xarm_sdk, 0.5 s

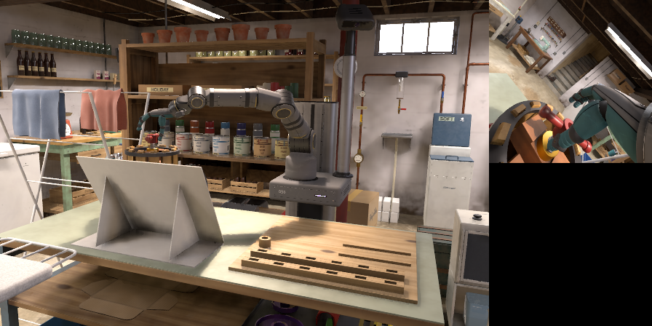R 492 -451 311, 7 -40 -91, 18 -90 41, 74, tips 13 -4 105, 18 82 105, 3 82 105. Base. Camera 1755 427 461, -91 -37 -17, -38 93 1
arm.set_servo_cartesian([492.4, -451.2, 310.9, 155.9, 0.3, 11.1])
arm.set_gripper_position(777)
arm.move_thumb(12.6, -4.0, 104.7)
arm.move_index(18.3, 82.5, 104.9)
arm.move_middle(3.1, 82.0, 105.1)
base.move(0.0, 0.0, 0.0)

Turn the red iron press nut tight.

arm.set_servo_cartesian([510.6, -516.6, 308.7, 155.9, 0.2, 11.2])
arm.set_gripper_position(782)
arm.move_thumb(12.7, -3.9, 104.7)
arm.move_index(18.2, 82.7, 104.9)
arm.move_middle(3.2, 82.3, 105.1)
base.move(0.0, -0.2, 0.0)
